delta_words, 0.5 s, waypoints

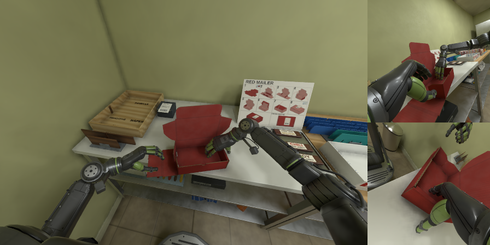R 187 562 388, 3 99 14, -99 5 -14, 96, tips 15 -12 123, 21 104 125, 4 106 124, -13 107 121, -27 101 104. L -106 462 274, 78 62 6, -47 65 -60, 38, tips 15 -20 125, 21 -73 126, 4 -73 125, -13 -73 122, -27 -76 109. Base. Camera 580, 0 66 75, 100 0 0

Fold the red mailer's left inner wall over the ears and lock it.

R right 1 down 8 near 1 tipright 2t500499500i500504499m500502502r500499500l499503498 L left 59 down 51 near 15 tipaway 18 ccw 1 tipleft 8 close 9t500497500i500503500m500504499r500503500l500504500 B500499500
